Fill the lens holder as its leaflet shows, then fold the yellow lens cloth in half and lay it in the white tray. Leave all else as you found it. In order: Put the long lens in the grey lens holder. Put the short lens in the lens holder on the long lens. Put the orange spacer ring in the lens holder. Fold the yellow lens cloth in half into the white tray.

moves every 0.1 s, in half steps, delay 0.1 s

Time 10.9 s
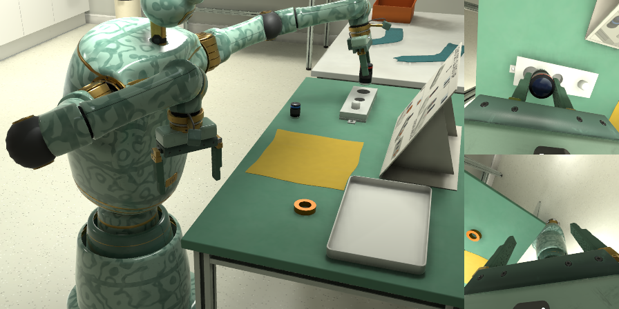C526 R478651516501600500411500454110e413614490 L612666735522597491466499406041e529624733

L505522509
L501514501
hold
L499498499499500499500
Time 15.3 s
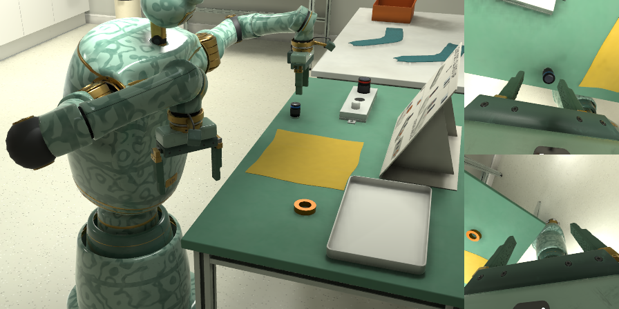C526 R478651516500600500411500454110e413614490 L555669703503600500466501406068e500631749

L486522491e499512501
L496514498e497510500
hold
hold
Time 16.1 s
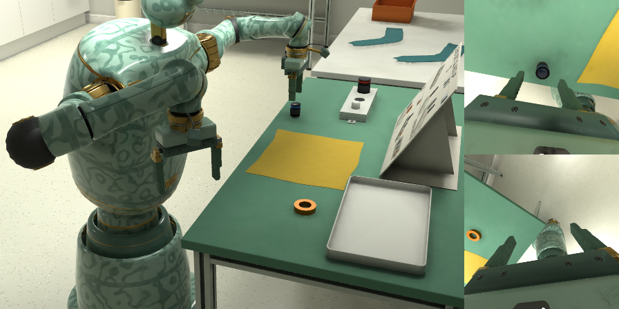C526 R478651516501600500411500454110e413614490 L550673700500600500466500406068e499632750

L500512500500500500490
L500526500
L500536500
L500540497
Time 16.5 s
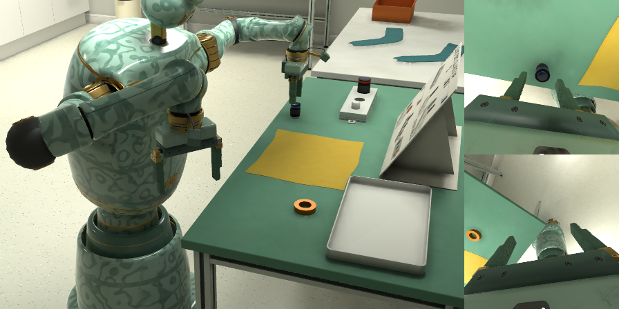C526 R478651516500600500411500454110e413614490 L550677700500600500466500406058e499633750

L500536497500500500500
L500526500
L500512500
hold
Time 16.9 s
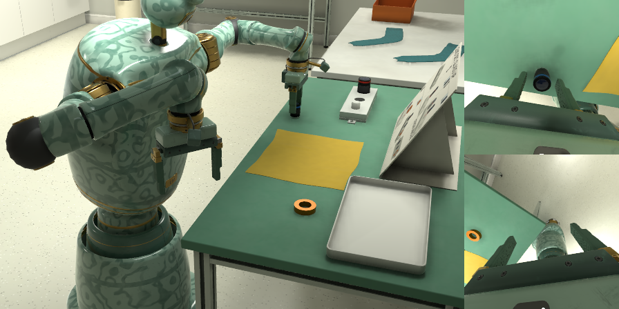C526 R478651516500600500411500454110e413614490 L550684699500600500466500406058e499633750

hold
L497500500500500500460
L499500501500500500460
L499500501500500500460
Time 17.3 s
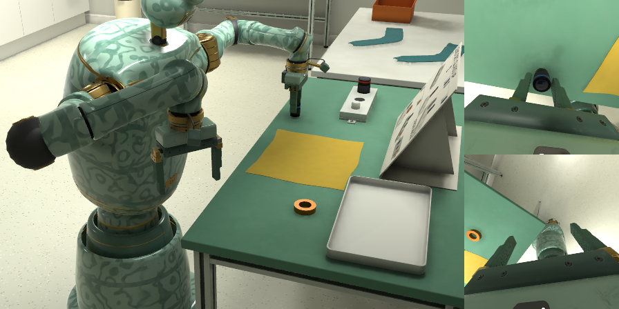C526 R478651516500600500411500454110e413614490 L550684699500600500466500406040e498633750

hold
L500496500
L500480500
L501462501e507502499
L510450504
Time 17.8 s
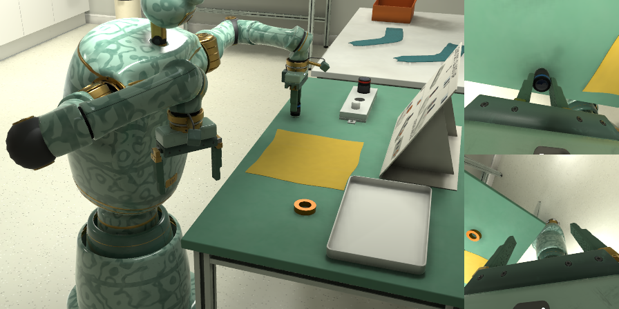C526 R478651516500600500411500454110e413614490 L550682699500600500466500406030e499633750

L525448509
L552464520
L573480527
L586488532
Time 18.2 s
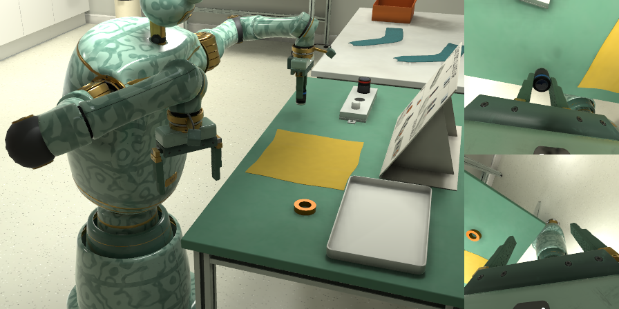C526 R478651516500600500411500454110e413614490 L556673702500600500466500406030e503631748

L591490535
L595490536500500497500
L595492536
L592492536
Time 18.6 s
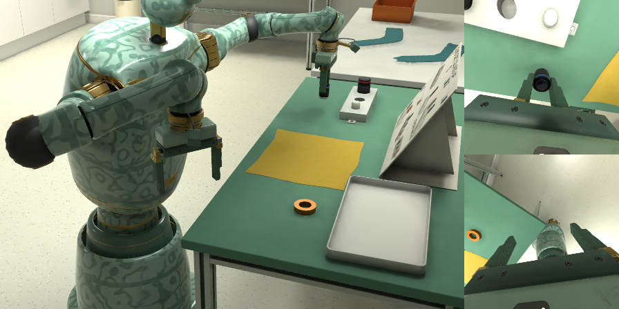C526 R478651516501600500411500454110e413614490 L576671709499600500466499406030e514629744

L592490536
L584492533
L573496527
L557504523
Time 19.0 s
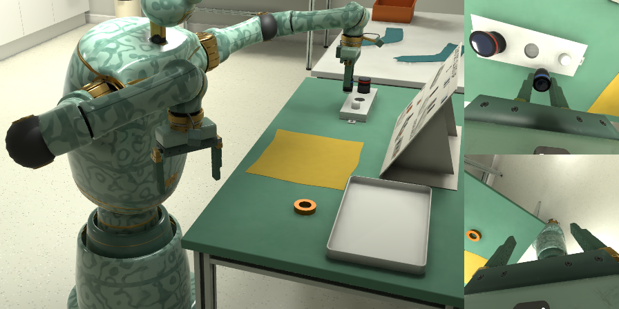C526 R478651516501600500411500454110e413614490 L595669717499600499466499406030e527626735

L541514517500500497500
L522522509
L507522504
L500512503
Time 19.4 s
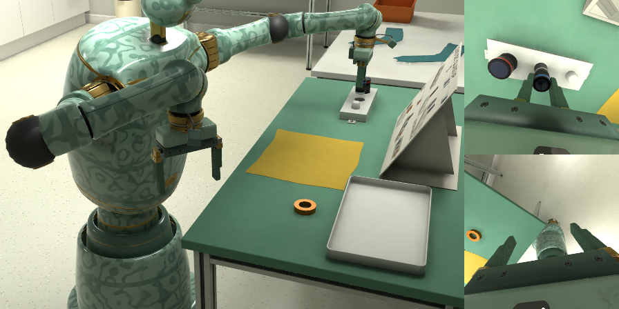C526 R478651516501600500411500454110e413614490 L604672720499600499466499406030e533626729

L499504501
hold
hold
hold
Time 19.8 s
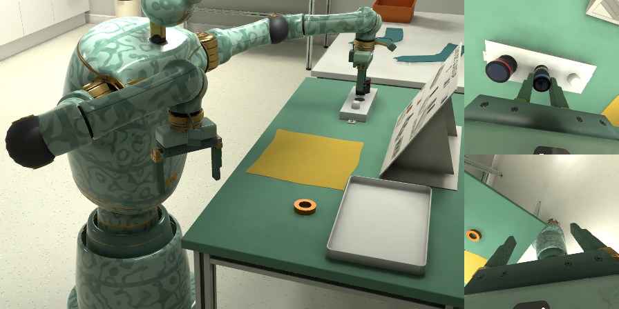C526 R478651516500600500411500454110e413614490 L605674721500600500466500406030e533626729

L497510500
L497520500
L499526501
L500526500
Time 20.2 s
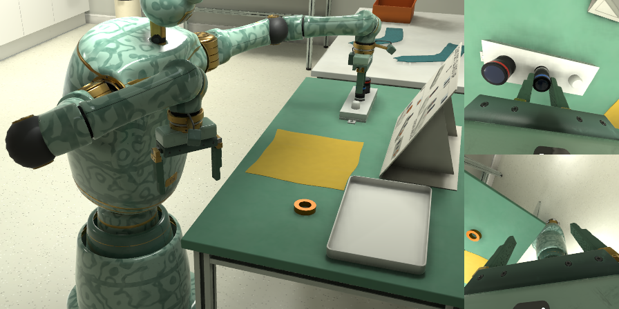C526 R478651516500600500411500454110e413614490 L604677721500600500466500406030e533627729

L500524500
L499522501
L499512501
hold
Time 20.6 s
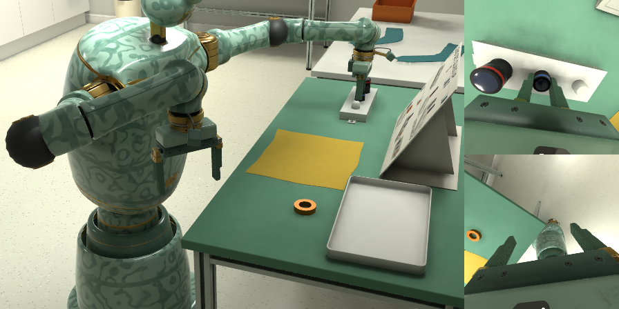C526 R478651516500600500411500454110e413614490 L604682721500600500466500406030e533629729

hold
R500500500 L499502501500500500536
hold
hold
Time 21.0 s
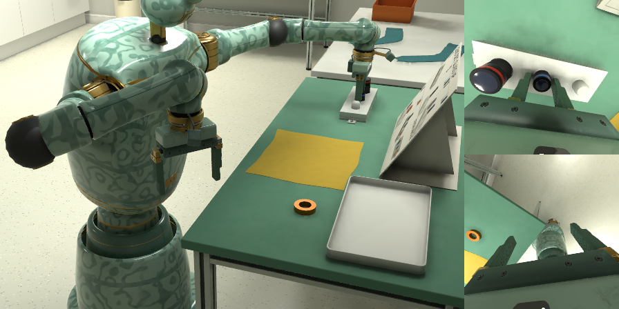C526 R478651516500600500411500454110e413614490 L604682721500600500466500406042e533629729

hold
L500494500
L500476500
L497456497e500484500
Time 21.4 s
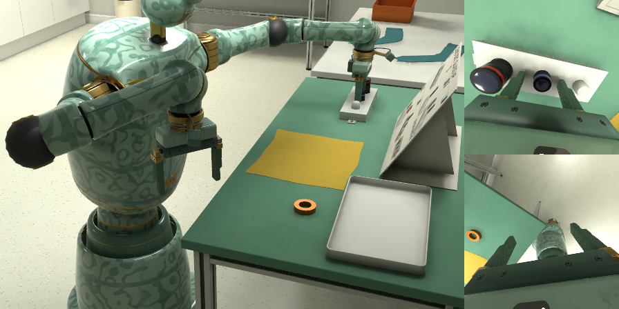C526 R478651516500600500411500454110e413614490 L604682721500600500466500406066e533629729

L492448486e499480501
L487450469
L477470444
L468490420
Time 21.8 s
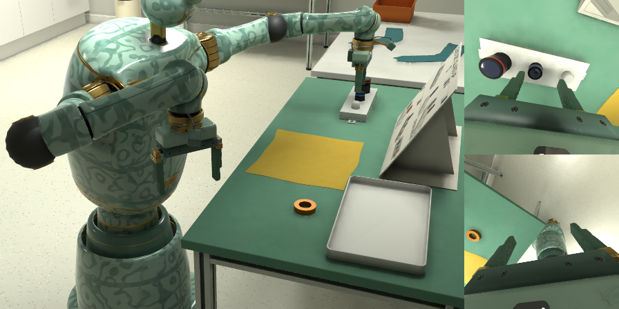C526 R478651516500600500411500454110e413614490 L603671716500600500466500406066e532625730

L463500406
L460504400
L459504399
L460504397500500503500
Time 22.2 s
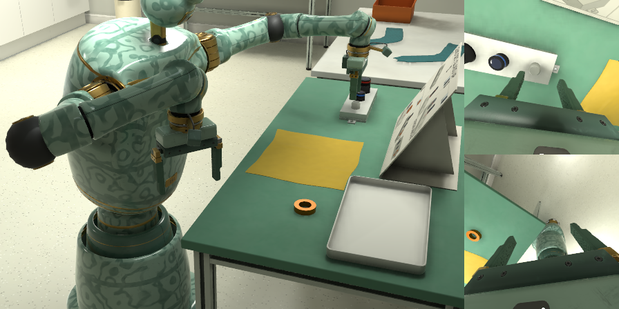C526 R478651516500600500411500454110e413614490 L595672695501600500466501406066e532625730

L460504397
L460504397e526486470
L459504399
L459502399
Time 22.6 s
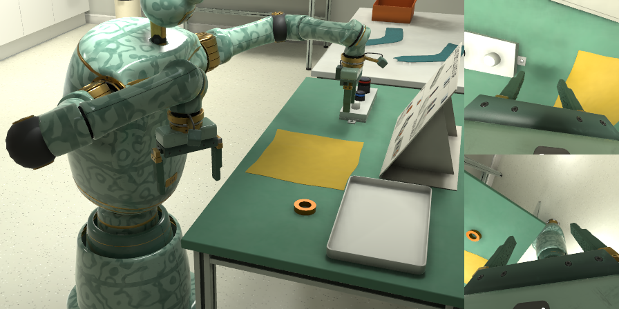C526 R478651516500600500411500454110e413614490 L587673673500600501467501406066e536624725

L460504400
L461504399
L461504399
L460504400
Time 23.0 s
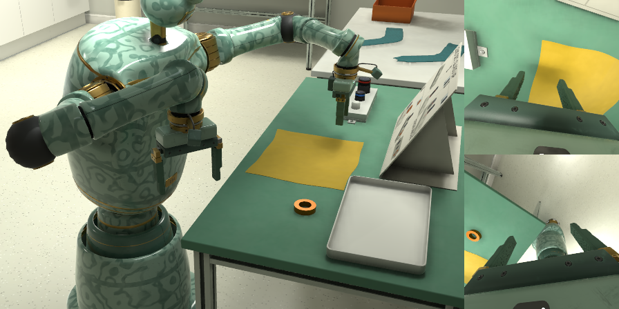C526 R478651516500600500411500454110e413614490 L578673650500600500467501406066e543621715

L460504400
L460502400
L460502400499500501500
L461502399
